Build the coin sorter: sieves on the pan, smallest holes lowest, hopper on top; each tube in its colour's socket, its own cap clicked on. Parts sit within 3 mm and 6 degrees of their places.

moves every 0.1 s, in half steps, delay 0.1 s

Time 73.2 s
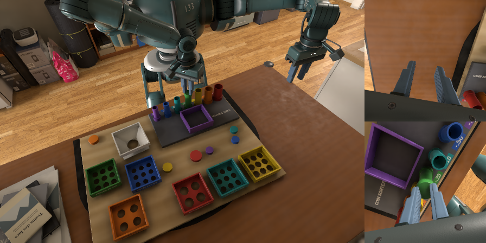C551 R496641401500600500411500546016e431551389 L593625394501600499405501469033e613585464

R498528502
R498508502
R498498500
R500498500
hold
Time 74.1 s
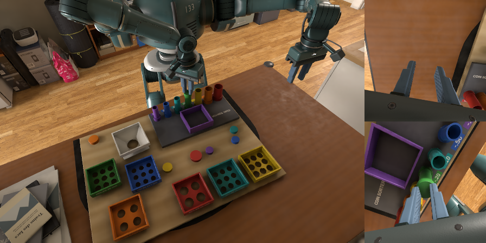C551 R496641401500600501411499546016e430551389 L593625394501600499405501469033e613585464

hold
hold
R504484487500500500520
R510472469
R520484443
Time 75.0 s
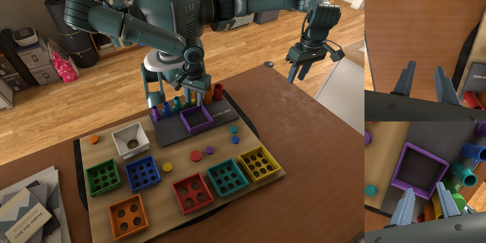C551 R503642381500600502411499546036e434559384 L593625394501600499405501469033e613585464

R530546412498502500500
R532548412
R532548414
R529548416
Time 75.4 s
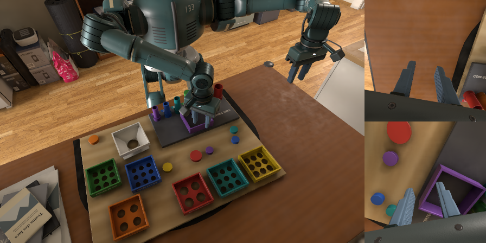C551 R509652363500600502412499547036e441571381 L593625394501600499405501469033e613585464

R529548418
R524544433
R519536453
R509520475
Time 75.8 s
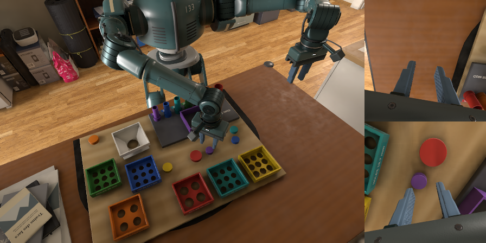C551 R514661349500600502412499547036e450583380 L593625394501600499405501469033e613585464

hold
hold
hold
hold
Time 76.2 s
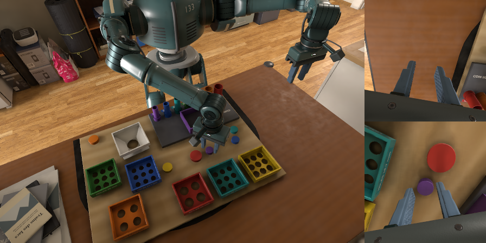C551 R514662348500600501412499547036e451584380 L593625394501600499405501469033e613585464

hold
R502502500
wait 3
R500508500
R500514500e508502501
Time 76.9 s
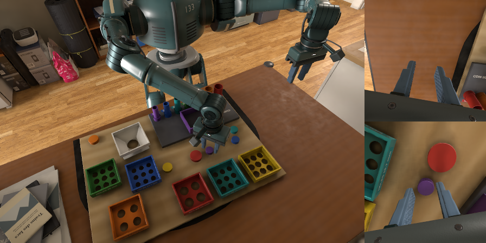C551 R514663348500600501412500547036e451585380 L593625394501600499405501469033e613585464

R500518500
R500514500
R500514500
R500514500
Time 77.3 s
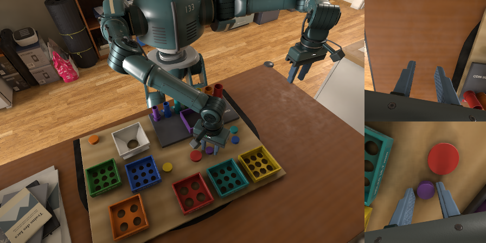C551 R514666348500600501412499547036e452586380 L593625394501600499405501469033e613585464

hold
hold
hold
R498500500500500500463
hold
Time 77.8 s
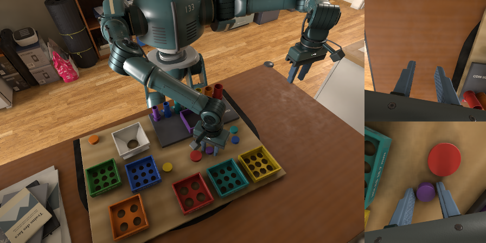C551 R514667348500600501412499547036e452586380 L593625394501600499405501469033e613585464

hold
hold
hold
hold
R497486504
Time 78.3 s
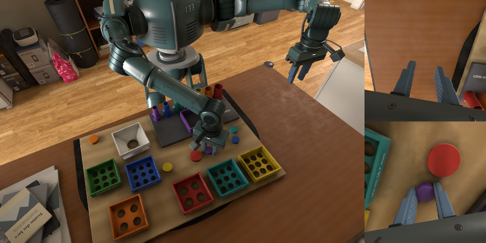C551 R514667348500600501412499547028e452586380 L593625394501600499405501469033e613585464

R488464508
R470448521502500498500
R444444541507500497500
R423450553509500496500
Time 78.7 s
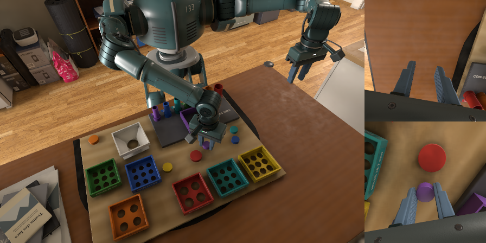C551 R510660351501600502412500547028e447581380 L593625394501600499405501469033e613585464

R414458560511500496500
R412468561511500496500
R409470563511500496500e398460514
R409470565511500496500
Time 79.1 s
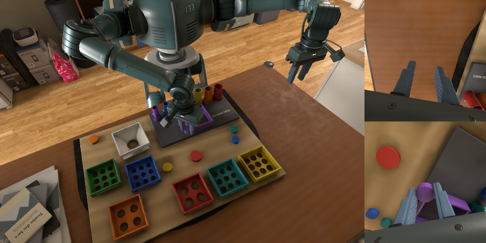C551 R490650365505600509412500547028e421568380 L593625394501600499405501469033e613585464

R411470563511500498500
R409472563511500498500
R409474563511500496500
R419484557509498496500
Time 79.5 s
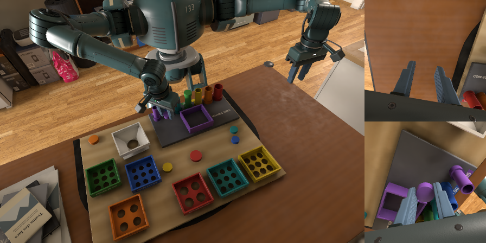C551 R472644378508599515412500547028e399564387 L593625394501600499405501469033e613585464

R435496545507498497500e431502532
R456502529506500499500
R481502513
hold
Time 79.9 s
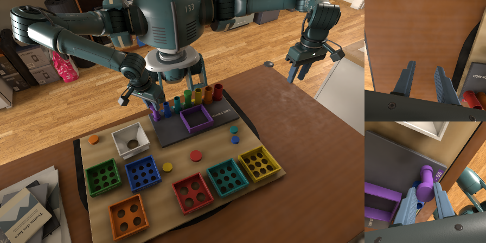C551 R462644385510598519411500546028e388565391 L593625394501600499405501469033e613585464

hold
R501510504500500502500
R503516509
R504516509
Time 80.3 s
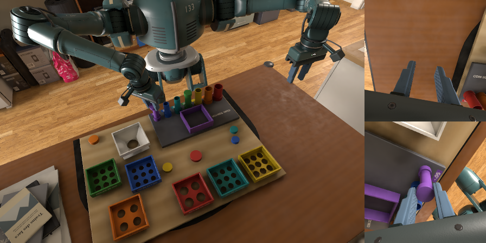C551 R463645386509598519411499546028e389565391 L593625394501600499405501469033e613585464

R505508507
R503504507
R503502507
R503502505496500501500
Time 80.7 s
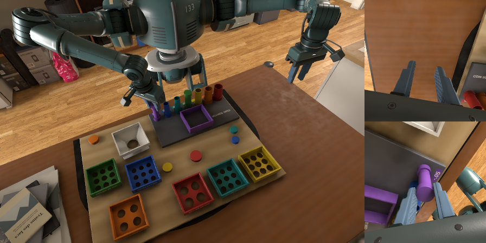C551 R463647387509598519411499546028e390565390 L593625394501600499405501469033e613585464

R502504502493500503500
R502504502487500506500
R502506502482500509500
R500504500480500511500
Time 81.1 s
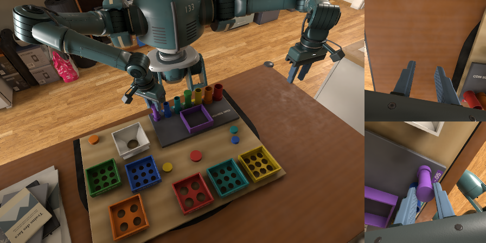C551 R464648388505599510411499547028e393563390 L593625394501600499405501469033e613585464

R498504498482500509500
R499502496489500506500
hold
hold
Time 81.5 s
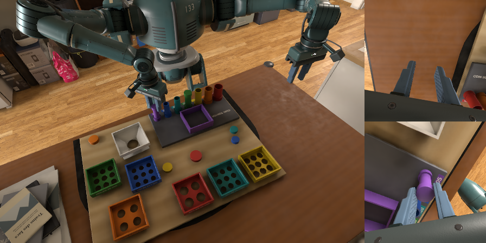C551 R463648387500600501411499546028e397560390 L593625394501600499405501469033e613585464

hold
R500500500
R500500500500500500510
R500500500500500500506
hold
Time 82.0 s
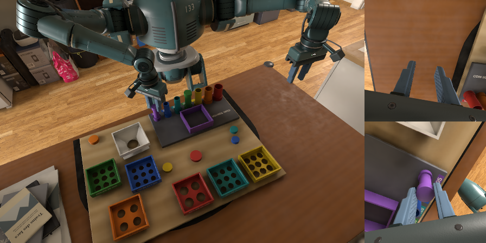C551 R463648387500600501411499546036e397560390 L593625394501600499405501469033e613585464

hold
R500492500
R500480500
R500476500
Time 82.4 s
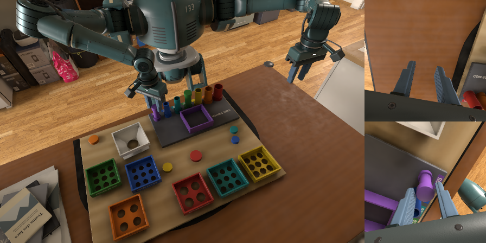C551 R463647387500600501411499546034e396559390 L593625394501600499405501469033e613585464

R500486500
hold
hold
R500500500500500500479
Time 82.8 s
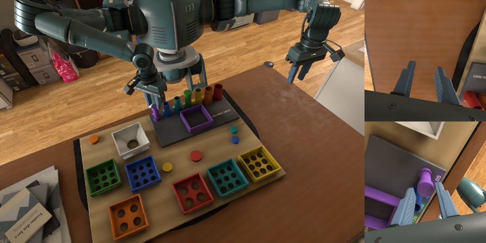C551 R463644387500600501411499546034e396558391 L593625394501600499405501469033e613585464

hold
hold
hold
R500502500
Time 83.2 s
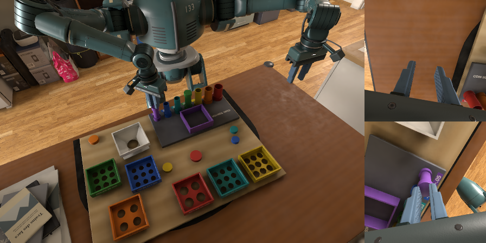C551 R463644387500600501411499546013e396558391 L593625394501600499405501469033e613585464

R500508500e506496499
R500514500
R502522500
R500534500
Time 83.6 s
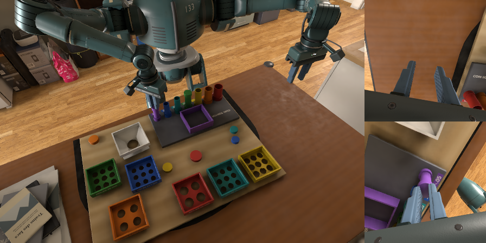C551 R464645387500600501411499547013e397558391 L593625394501600499405501469033e613585464

R498536502
R498538502
R498540502
R498536502
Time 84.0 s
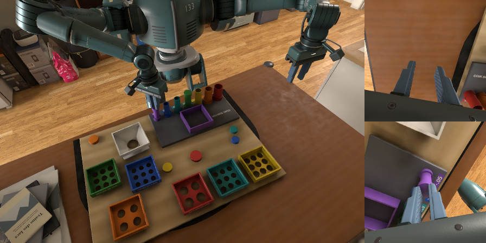C551 R464646387500600500411500546013e397558390 L593625395501600499405501469033e613585464

R498518502
R498500502
R498498502
R500498502
hold
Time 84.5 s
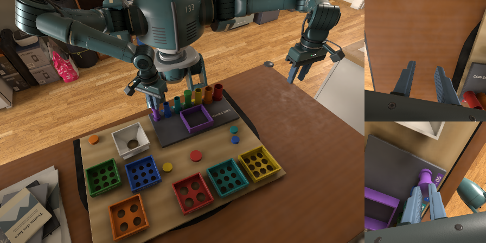C551 R463646387499600501411499546013e396559391 L593625394501600499405501469033e613585464

hold
hold
hold
R502496498500500500538
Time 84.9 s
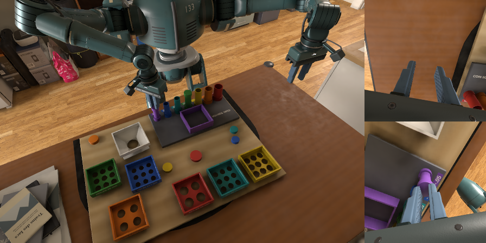C551 R463645387500600501411499546013e396558391 L593625394501600499405501469033e613585464

R510482490
R521470475
R539482454e539494489
R556504435e561506474
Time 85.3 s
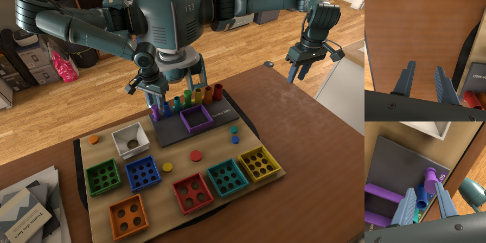C551 R468641382500600501411499546042e399557390 L593625394501600499405501469033e613585464

R564524426e573520464
R564534424498500500500
R564538426
R564540426
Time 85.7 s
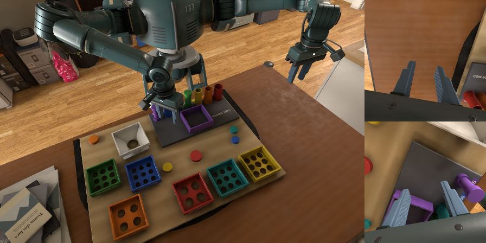C551 R481647367499600501412499547051e414563383 L593625394501600499405501469033e613585464

R564540424
R564542426
R562542428
R559542431
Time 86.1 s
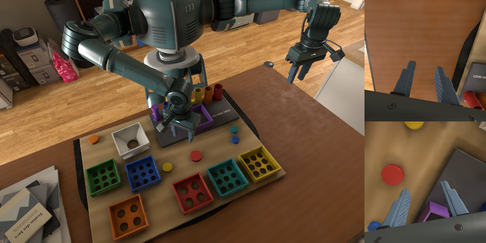C551 R492655354499600502411499547051e426571379 L593625394501600499405501469033e613585464

R549538444
R534532459
R518520479
hold
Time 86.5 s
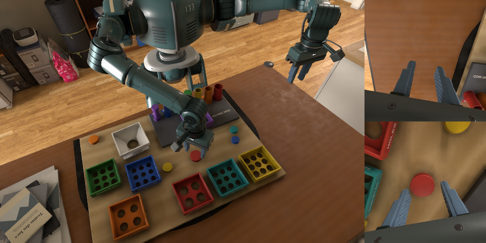C551 R502662343500600502412499547051e440583377 L593625394501600499405501469033e613585464

hold
hold
hold
R498508498
R500514498
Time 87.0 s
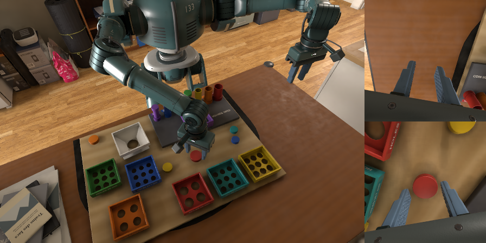C551 R502662343500600501411499547051e440583377 L593625394501600499405501469033e613585464

R500518498
R500514500
R500514500
R500514500
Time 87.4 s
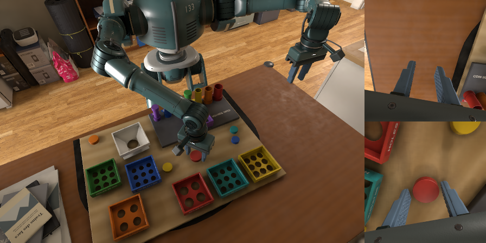C551 R502665343500600501412499547051e441585377 L593625394501600499405501469033e613585464

hold
hold
R500500500
Re504492503
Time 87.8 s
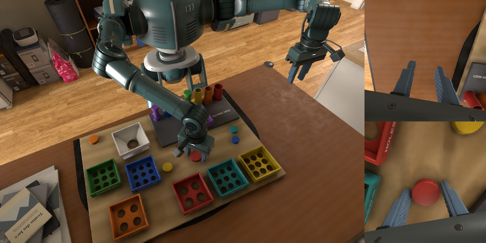C551 R502667343500600501412499547051e441586377 L593625394501600499405501469033e613585464

hold
hold
R500500500500500500460
R500500500500500500460
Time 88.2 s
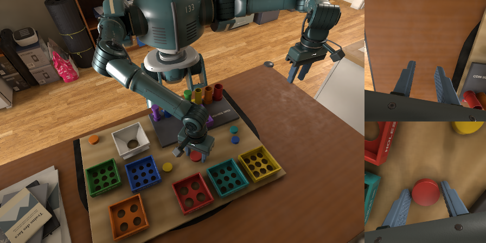C551 R502667343500600501412499547048e441585377 L593625394501600499405501469033e613585464

R500500500500500500460
R500500500500500500490
R500496502500500500490
R503478509500500500490
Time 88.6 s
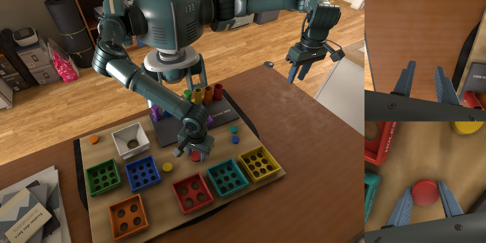C551 R502667343500600501412499547042e441585377 L593625394501600499405501469033e613585464

R508456522502500500500
R519444550504500501500
R529448578506500501500
R536458594508500499500
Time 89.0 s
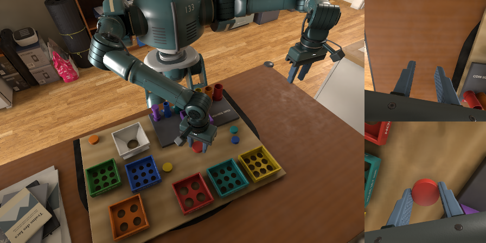C551 R505657352500600503412498547042e441577379 L593625394501600499405501469033e613585464

R537464598510500500500
R539470600510500500500
R539472600510500502500e526472515
R539474602510500502500e529472517
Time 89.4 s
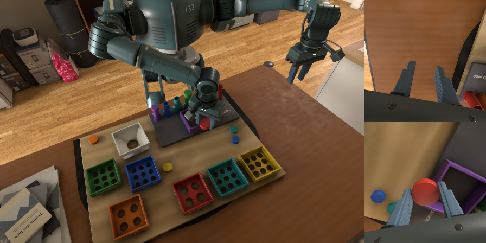C551 R513650373499600509412495546042e444571381 L593625394501600499405501469033e613585464

R541472603508500499500
R539474602508500499500
R539472602510500500500
R537476600510500502500
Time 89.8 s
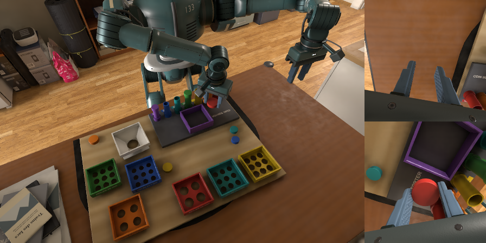C551 R521645394499599515412492546042e451567385 L593625394501600499405501469033e613585464

R537482598508500501500
R530500581506500499500e539494519
R522514557506500499500
R511514528
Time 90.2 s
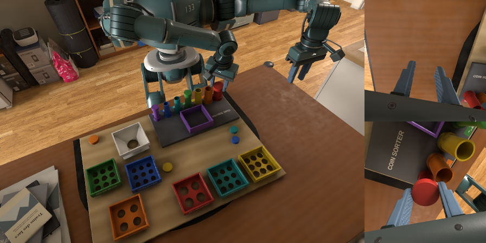C551 R527644411498598520412489545042e458566389 L593625394501600499405501469033e613585464

hold
hold
R500500500
R500502502
R499508506
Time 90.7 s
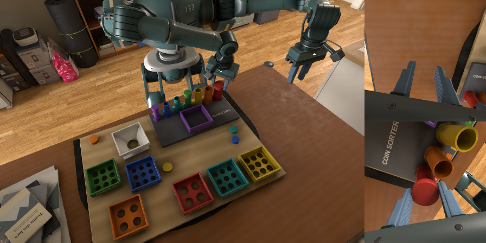C551 R528645412498598520412489545042e459566389 L593625394501600499405501469033e613585464

R498514510
R500514510
R501508508
R501504508
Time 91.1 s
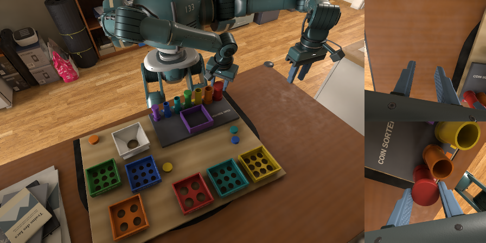C551 R528647414498598520412489545042e460567389 L593625394501600499405501469033e613585464

R499502506498500500500
R499502504496500499500
R500502502492500501500
R500504502486500500500
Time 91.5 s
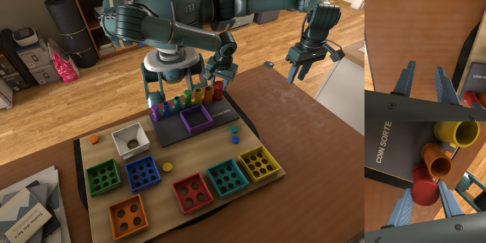C551 R528647415499599517412491546042e461566390 L593625394501600499405501469033e613585464

R500506502480500498500
R500506500478500500500
R500504498480500500500
R500502498488500500500
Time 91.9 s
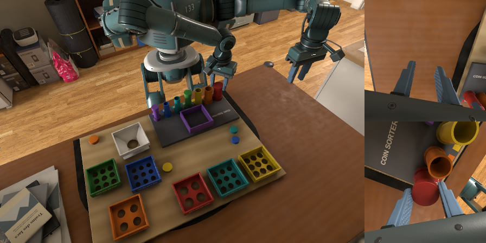C551 R528649415499600502412498547042e464560395 L593625394501600499405501469033e613585464

hold
hold
hold
R500500500500500500510
R500500500498500500506
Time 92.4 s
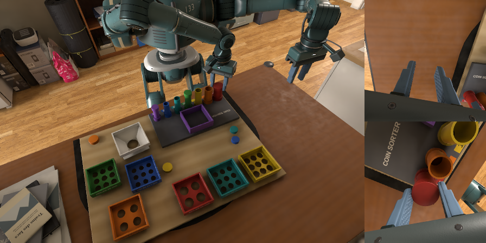C551 R528649415499600500412499547042e464560395 L593625394501600499405501469033e613585464

hold
hold
R500498500
R500486500
